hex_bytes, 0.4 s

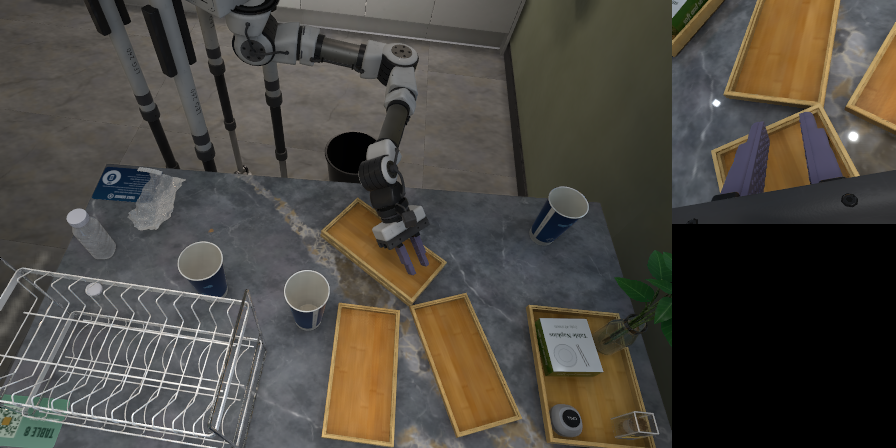R 209 856 451, 43 68 -59, -81 1 -58, 27. Base. Camera 1704, 3 84 54, 100 -4 0

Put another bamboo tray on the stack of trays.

B23A08A8F688846944C00800800800
